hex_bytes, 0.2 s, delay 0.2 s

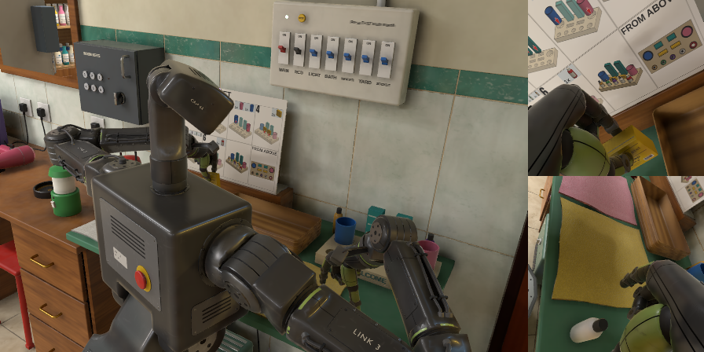R 179 589 782, 0 100 0, -47 0 88, 72, tips 15 -12 123, 15 105 123, 7 43 74, -10 40 66, -21 39 59. L -143 546 1303, 13 96 23, -37 26 -89, 8, tips 16 -30 124, 16 -60 125, 6 -45 62, -10 -43 56, -22 -42 51. Base. Camera 1559, 2 39 92, 100 -4 0

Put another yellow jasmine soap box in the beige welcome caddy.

8008008008008008004048008008008008008008008008008008008008008008009F78428078077EF839FFF800800800800800800800800800800800800800800800800800800
